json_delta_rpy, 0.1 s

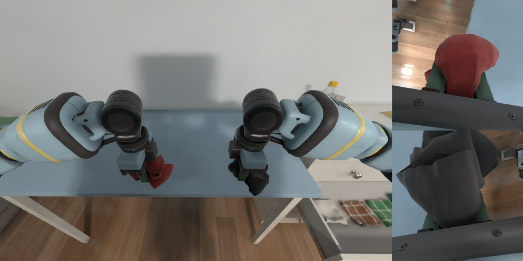R 441 -128 972, 0 0 -100, -100 2 0, 24. L 438 144 970, -1 0 -100, 100 -2 -1, 24. Base. Head 0 40. Camera 191 0 1339, 77 0 -64, 0 -100 0

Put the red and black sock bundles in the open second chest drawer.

{"right": {"grip": 0.20}, "left": {"grip": 0.20}, "base": {"forward": -1.0, "left": -2.4, "turn_left": 0.0}}
